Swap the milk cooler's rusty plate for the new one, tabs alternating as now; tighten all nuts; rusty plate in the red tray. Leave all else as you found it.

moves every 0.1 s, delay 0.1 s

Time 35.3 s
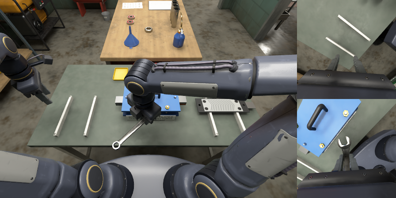C555 R491618308501600500566500425019e560535283 L395613330500600500550500413045e418535257 E500555

R466519493500544501500
R477534495500539501500
R489546497500524501500
R498553498
R502555499
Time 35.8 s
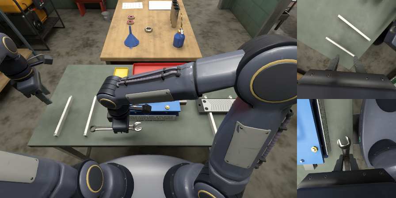C555 R474632305500600500502500400019e542537290 L395613330500600500550500413045e418535258 E500555

R502551499
R502538499
R502525499
R501514499
R501509499501500500515
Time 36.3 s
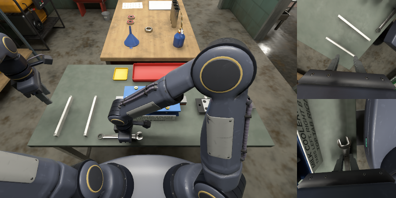C555 R475656305500600500501500400019e530543298 L395613330500600500550500413045e418535257 E500555

hold
R501500499500500500500
hold
hold
hold
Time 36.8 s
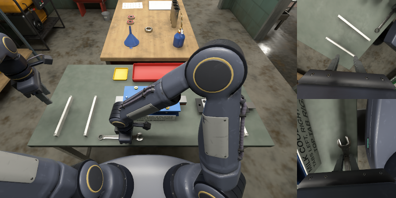C555 R475659305500600500501500400019e528544299 L395613330500600500550500413045e418535257 E500555

hold
hold
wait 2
R501485499
R501470499
R501457500
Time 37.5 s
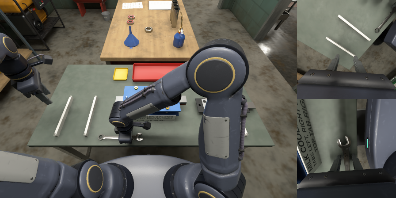C555 R475656305500600500501500400034e530543298 L395613330500600500550500413045e418535257 E500555

R501452500 L505500500500502501486
R501448499 L525503508500512501500
R505450500500500500511 L547506516500523500500
R526468504500503500500 L557507519500528500500
R549484509500506500500 L559507519500529500500
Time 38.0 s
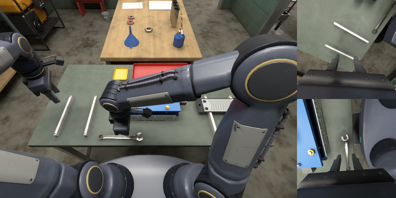C555 R475631305500600500501500400034e543536289 L406615334500600500534500406045e418535259 E500555

R559492511500507500500 L558507518500528500500
R562493511500507499500 L559507519500529499500
R560493510500507499500 L557507519500528499500
R560493511500507500500 L557508519501529500500
R560493511500507500500 L557508519501529500500
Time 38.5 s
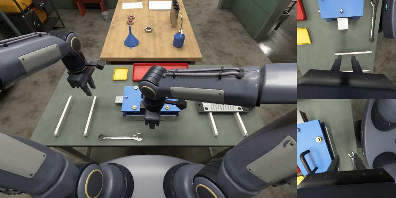C555 R505625311500600500489500401045e566533274 L437619345500600499480499402031e419536273 E500555

R561493511500507499500 L559508519500529499500
R561492511500507499500 L558508519500529499500
R560492511500507499500 L557508519500529500500
R560492511500507499500 L554511518501529500500
R560493512500507499500 L548515515501527499500
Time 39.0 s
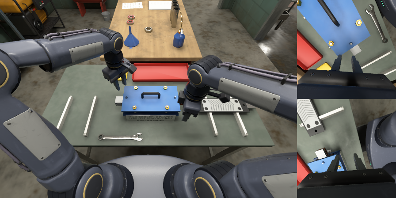C555 R537621317499600500476500403045e577534256 L468624356499600499431499427031e427541294 E500555

R560493511500507499500 L528510509501517499500
R559492511500507499500 L509503503
R561491511500507499500 L500499499500501500500
R559492512500507499500 L498499498500500500500
R559493512500507499500
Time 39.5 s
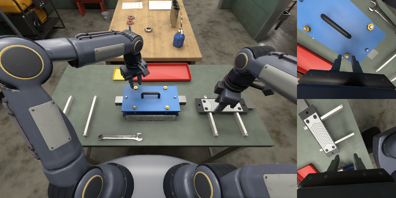C555 R570617324499600500463499407045e577535250 L481628360500600500414500448031e433545303 E500555

R560493512501507499500
R560493512501507499500
R556493511500507499500
R534495506
R510498501
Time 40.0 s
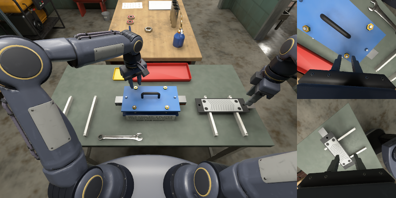C555 R602613330500600500451500413045e577535259 L481628360500600500415500448031e433545303 E500555

R500499500 L499499499
hold
hold
hold
R498499499 L499500499
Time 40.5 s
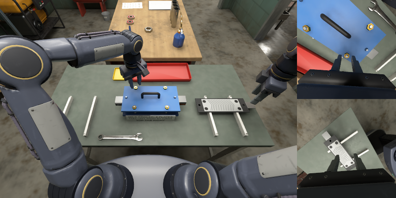C555 R605613331500600500450500413045e577535260 L481628360500600500415500448031e433545303 E500555

R497499499 L498500499
hold
hold
hold
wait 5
L499506499
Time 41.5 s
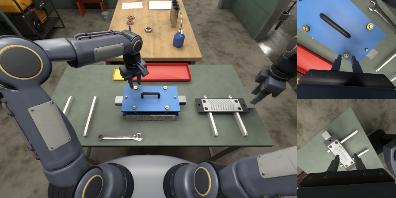C555 R604613331500600500450500413045e577535260 L481628360500600500415500448031e432545303 E500555

L500512498
L500511498
L499505499500500500469
L499502499
hold
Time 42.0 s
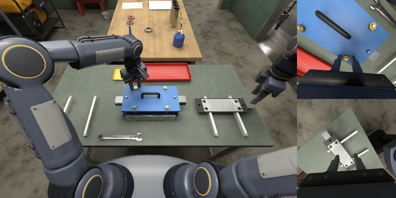C555 R604613331500600500450500413045e577535260 L481632360499600500415500448028e433546304 E500555

hold
hold
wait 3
L499499499500477500500
L499499499500453500500
L499499499500444500500
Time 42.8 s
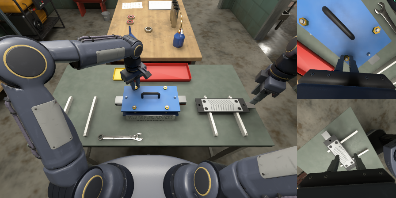C555 R604613331500600500450500413045e577535260 L481632360500600500428500430016e433546304 E500555

L499499499500443500500
L499499499500444500500
L499499499500444500500
L499499499500445500500
L499499499500444500500
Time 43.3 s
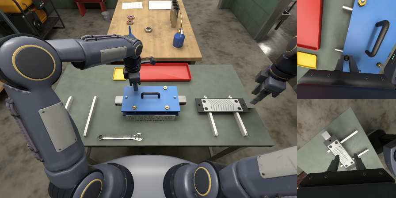C555 R604613331500600500450500413045e577535260 L481632360500600500525500403016e439543301 E500555

L499499499500444500500
L499499499500445500500
L499499499500445500500
L499499499500445500500
L499499499500445500500
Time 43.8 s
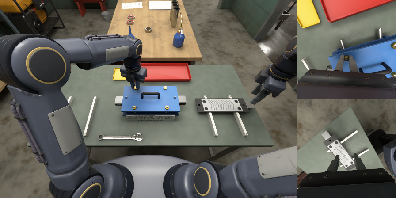C555 R604613331500600500450500413045e577535260 L481632360500600500596500473016e446541298 E500555

L499499499500444500500
L499499499500444500500
L499499499500445500500
L499499499500445500500e519498494
L499499499500448500500
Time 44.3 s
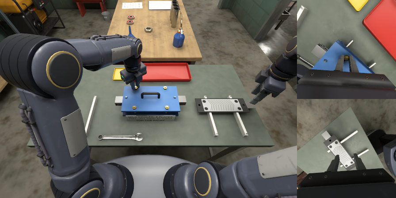C555 R604613331500600500450500413045e577535260 L481632360500600500571500570016e453539295 E500555

L499499499500468500500
L499499499500488500500
hold
hold
L499499499500501500513
hold
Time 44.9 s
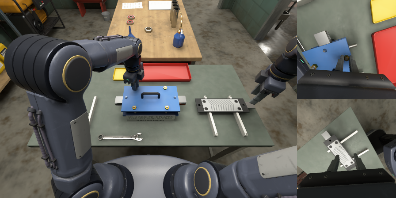C555 R604613331500600500450500413045e577535260 L481632360500600500538500593016e458539293 E500555

hold
hold
L499498499
L499491499
L500483499500503500500
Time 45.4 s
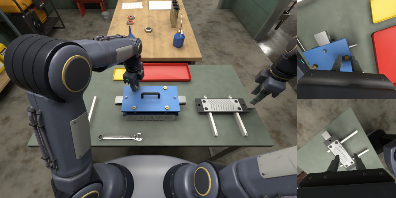C555 R604613331500600500450500413045e577535260 L481632360500600500539500592029e458539293 E500555

L503483499500521500500
L508488499500540500503
L513494500500549500500
L516498500500550500500
L518499499500551500500
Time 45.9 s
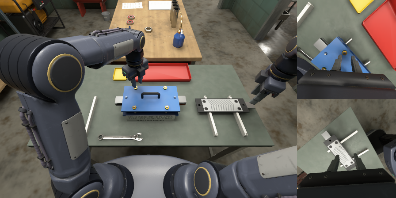C555 R604613331500600500450500413045e577535260 L484626360500600500578500563030e455539293 E500555

L519499499500551500500
L518500498500550500500
L518500499500550500500
L519499499500551500500
L519500499500549500500
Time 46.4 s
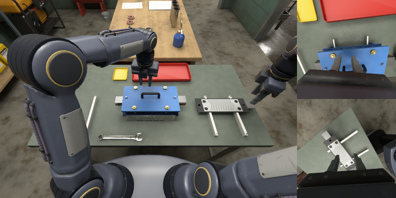C555 R604613331500600500450500413045e577535260 L495626360499600500596501472032e454541298 E500555

L518500499500550499500
L518499499500550499500
L518499499500550500500
L518499499500550500500
L519500499500551500500
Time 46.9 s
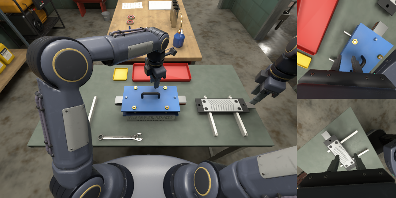C555 R604613331500600500450500413045e577535260 L505626360500600500535500406032e454545304 E500555

L519499499501551500500
L518500499500551500500
L517500499500551500500
L514504499500551500500
L509508499500547499500
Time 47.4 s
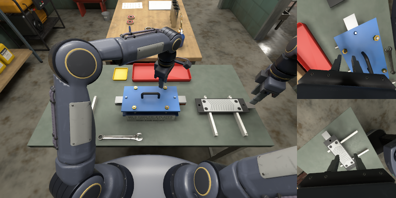C555 R604613331500600500450500413045e577535260 L515626360499600500443499418032e457551311 E500555

L504513499500528499500
L500514499
L499510499501501500500
L499505499500500500468
hold
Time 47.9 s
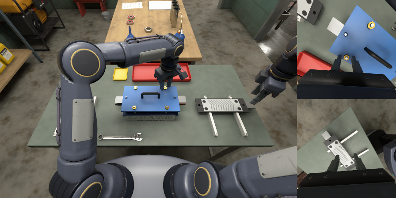C555 R604613331500600500450500413045e577535260 L518632360500600500413500451032e457554315 E500555

L499500499
hold
hold
hold
hold
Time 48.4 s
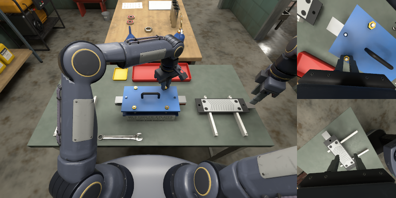C555 R604613331500600500450500413045e577535260 L518632360500600500413500451016e457555315 E500555

hold
L499499499501477500500
L499499499501454500500
L499499499500444500500
L499499499500444500500
L499499499500444500500
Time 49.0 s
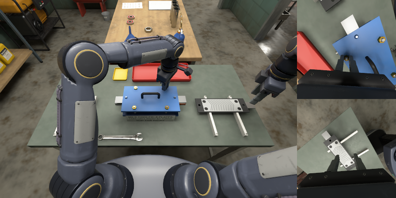C555 R604613331500600500450500413045e577535260 L518632360500600500451500413016e459553312 E500555

L499499499500443500500
L499499499500443500500
L499499499500443500500
L499499499500444500500
L499499499500444500500
